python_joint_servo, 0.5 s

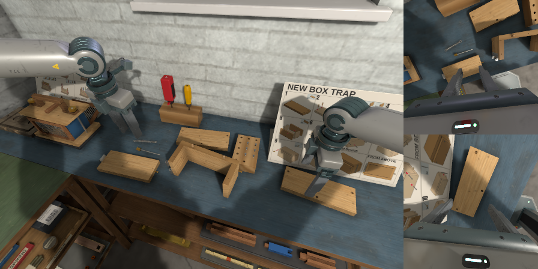R joints 97 40 -106 92 93 -76 138, 665 -258 77, 4 0 -100, -100 -5 -4, 110. L joints 121 51 -121 108 -79 73 -139, 603 317 196, 12 -2 -99, -18 -98 0, 50. Torso joints 711. Base. Camera 226 -61 636, 67 24 -70, 30 -95 -4
right.servo_j([1.686, 0.699, -1.858, 1.605, 1.618, -1.334, 2.416])
right.gripper.move(0.110)
left.servo_j([2.113, 0.896, -2.115, 1.885, -1.372, 1.274, -2.434])
left.gripper.move(0.050)
torso.move(0.711)
base.move(0.000, 0.000, 0.000)

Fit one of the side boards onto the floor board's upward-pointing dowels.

right.servo_j([1.662, 0.752, -1.869, 1.524, 1.649, -1.334, 2.484])
left.servo_j([2.109, 0.895, -2.117, 1.886, -1.376, 1.270, -2.432])
torso.move(0.714)
